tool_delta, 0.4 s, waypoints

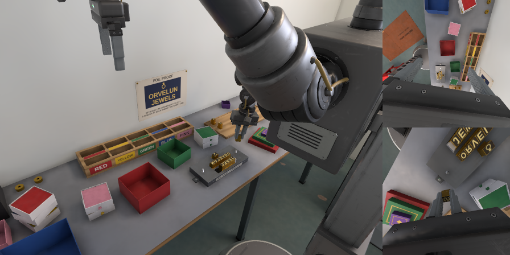R 246 615 870, -7 100 -1, -99 -7 -9, 17. L -177 176 553, 0 100 0, -49 0 87, 110. Base. Camera 703, 2 55 83, 100 -4 0

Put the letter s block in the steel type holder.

R604580505498495573483 L501499500500500500500 B500500500
